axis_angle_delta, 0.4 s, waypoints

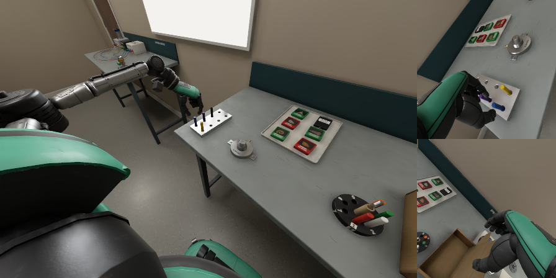R 419 -356 1252, 0 0 -100, 100 -1 0, 70, tips 15 4 125, 21 89 126, 4 89 125, -12 90 122, -27 88 109. L 498 389 943, 1 -1 -100, -63 78 -1, 16, tips 15 -25 124, 15 -68 125, 7 -43 74, -10 -40 66, -22 -39 59. Base. Head 33 40. Camera 127 46 1292, 55 42 -72, 54 -84 -7

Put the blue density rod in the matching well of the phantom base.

right position: 0.0 0.0 0.0; gripper: 7.0; thumb: 0.0 0.0 0.0; index: 0.0 0.0 0.0; middle: 0.0 0.0 0.0; ring: 0.0 0.0 0.0; little: -0.1 0.3 -0.1
left position: 0.1 0.1 -2.2; gripper: 1.0; thumb: 0.0 -0.4 0.0; index: 0.0 0.3 0.0; middle: 0.0 0.0 0.0; ring: 0.0 0.0 0.0; little: 0.0 0.0 0.0
base: 0.0 0.0 0.0
